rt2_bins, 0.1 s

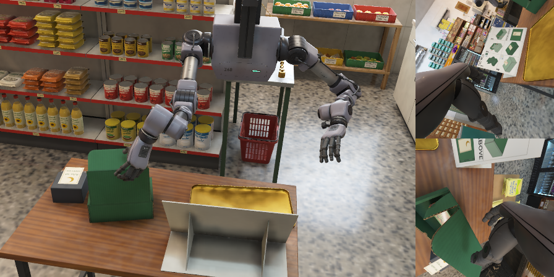R 660 -401 267, -35 -73 -59, 75 15 -65, 75, tips 15 2 124, 25 92 126, 5 92 125, -15 92 122, -37 90 109. L 480 345 223, 61 14 -78, -65 66 -38, 96, tips 15 12 123, 26 -105 124, 5 -106 125, -16 -106 122, -40 -102 103. Base. Camera 1900 -87 1137, -86 -3 -52, -5 100 4

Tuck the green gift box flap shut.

0 127 125 126 128 128 128 52 128 127 128 128 128 128 128 130 128 128 128 128 128 129 128 128 128 128 128 128 128 0 128 128 128 128 128 128 128 128 128 128 128 128 128 128 128 128 128 128
